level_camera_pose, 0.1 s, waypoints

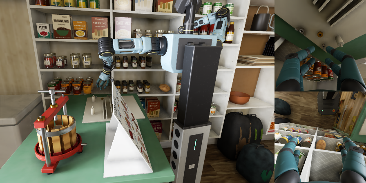R 374 148 1455, 0 100 0, -95 0 -32, 112, tips 19 -66 131, 19 66 131, -19 66 131, -19 -66 131. L -282 390 1288, -34 92 21, -51 1 -86, 27, tips 18 21 131, 19 -22 132, -19 -21 131, -19 21 132. Base. Camera 507, 1 31 95, 100 -3 0
R594537614500600500405500468112t500500500i500500500m500500500r500500500 L430597572466592521449501414027t500500500i500500500m500500500r500500500 B500500500

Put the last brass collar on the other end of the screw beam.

L430598573469592523442501419031t500502500i500498500m500498500r500502500
